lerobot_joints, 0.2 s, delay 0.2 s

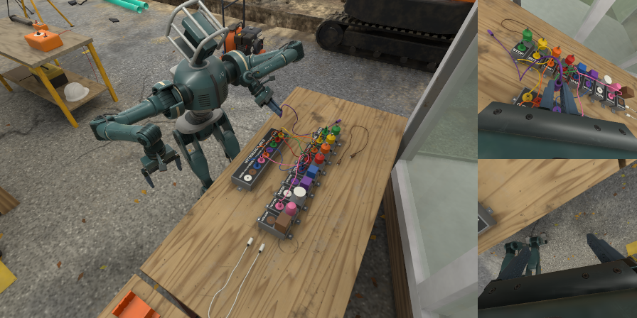R joints 135 75 -115 96 -77 107 -159, 399 -442 234, 0 0 -100, 0 -100 0, 110. L joints -65 146 85 132 65 -107 125, 432 144 243, 73 28 -62, 47 -87 17, 13. Torso joints 373. Base. Camera 1065 -608 988, -53 42 -74, 65 75 -4
{"right_j1.pos": 134.6, "right_j2.pos": 75.1, "right_j3.pos": -114.9, "right_j4.pos": 96.1, "right_j5.pos": -77.1, "right_j6.pos": 107.1, "right_j7.pos": -159.5, "right_grip.pos": 100, "left_j1.pos": -65.0, "left_j2.pos": 146.2, "left_j3.pos": 85.3, "left_j4.pos": 132.5, "left_j5.pos": 65.0, "left_j6.pos": -106.6, "left_j7.pos": 125.3, "left_grip.pos": 12, "t1.pos": 372.7, "forward.pos": 0.0, "left.pos": 0.0, "turn_left.pos": 0.0}

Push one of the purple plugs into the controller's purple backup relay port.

{"right_j1.pos": 134.7, "right_j2.pos": 75.1, "right_j3.pos": -114.8, "right_j4.pos": 96.1, "right_j5.pos": -77.1, "right_j6.pos": 107.2, "right_j7.pos": -159.5, "right_grip.pos": 100, "left_j1.pos": -56.5, "left_j2.pos": 137.9, "left_j3.pos": 80.2, "left_j4.pos": 131.5, "left_j5.pos": 69.5, "left_j6.pos": -102.7, "left_j7.pos": 124.0, "left_grip.pos": 0, "t1.pos": 372.0, "forward.pos": 0.0, "left.pos": 0.0, "turn_left.pos": 0.0}
